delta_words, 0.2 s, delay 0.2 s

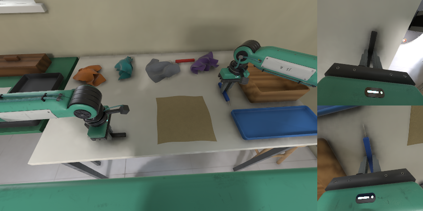R 336 490 469, -1 100 0, -100 -1 -6, 15. L -197 491 225, 0 100 0, 6 0 -100, 15. Head -3 53. Camera 511, 0 80 60, 100 0 0

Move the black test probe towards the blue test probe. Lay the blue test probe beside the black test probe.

R right 1 up 35 near 1 tipaway 0 close 7 L right 18 up 33 away 8 tipaway 0 close 6
